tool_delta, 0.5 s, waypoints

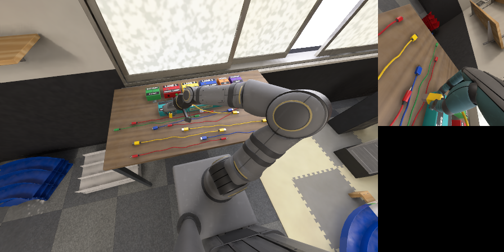R -93 522 397, -1 97 26, -99 -5 12, 3, tips 13 29 106, 13 52 107, 5 38 53. Base. Camera 626, 0 85 53, 100 0 0

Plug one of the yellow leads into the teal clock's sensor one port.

R411507523487470472497t502520492i504480492m500500500 B500500500
